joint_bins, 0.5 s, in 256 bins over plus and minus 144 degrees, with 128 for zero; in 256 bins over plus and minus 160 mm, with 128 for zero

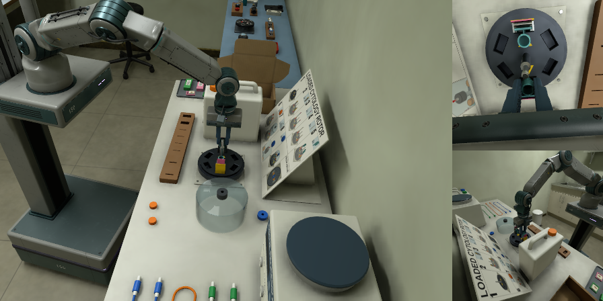R joints 19 63 34 71 143 -57 98, 697 -16 107, 0 -1 -100, -98 -20 0, 18. Torso joints 582. Base. Camera 903 -927 857, -16 75 -65, 97 25 6

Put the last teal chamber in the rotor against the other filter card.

128 129 128 128 128 129 128 32 128 128 128 128
